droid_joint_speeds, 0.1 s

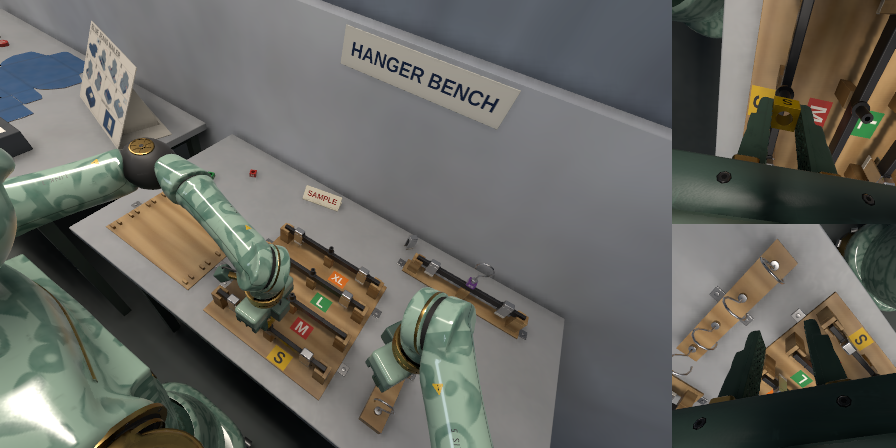R joints 80 84 -52 123 -131 134 109, 375 -399 212, 0 0 -100, -87 50 0, 36. L joints 104 -13 -96 89 124 -100 42, 357 -145 114, 0 0 -100, 100 0 0, 21. Torso joints 267. Base. Camera 171 -332 751, 60 26 -76, 54 -83 14

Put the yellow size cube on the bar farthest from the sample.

[0.01, -0.01, 0.00, 0.00, -0.01, 0.02, 0.00, 0.67, -0.16, 0.23, 0.08, 0.27, -0.31, 0.23, -0.04, 1.00, 0.000, 0.000, 0.000, 0.00]
